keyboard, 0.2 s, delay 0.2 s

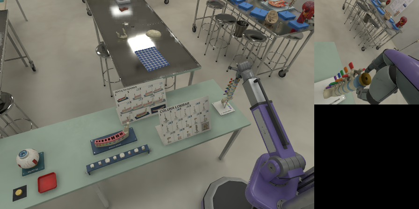R 640 1030 1136, 1 100 -1, 51 1 86, 17, tips 15 22 122, 15 74 123, 7 33 79, -8 29 72, -16 30 61. Base. Camera 1390, 2 76 65, 100 -3 0

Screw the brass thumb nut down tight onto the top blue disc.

> q21 z3 index 0 -1 0 middle 0 1 1 ring 0 1 2 little 0 1 1
